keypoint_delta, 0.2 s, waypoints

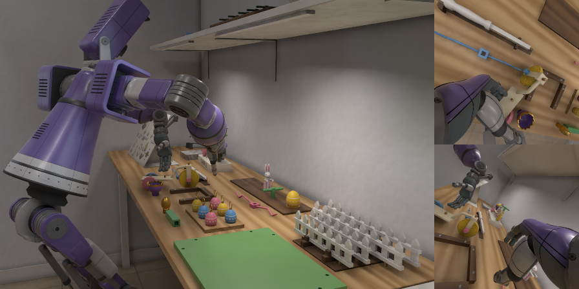R -5 338 1505, 6 91 42, 12 -42 90, 65, tips 15 7 124, 24 87 125, 6 87 125, -10 40 66. L -233 358 1712, -8 34 -94, -25 -92 -31, 83, tips 15 2 125, 21 -95 126, 4 -96 125, -13 -96 122. Base. Camera 476, 0 17 99, 100 0 0

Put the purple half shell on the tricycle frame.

R500500500501498504500502496t500500500i500501500m500500500r500500500 L501493476466518508492509509t500499500i500501500m500499500r500501500 B500500500
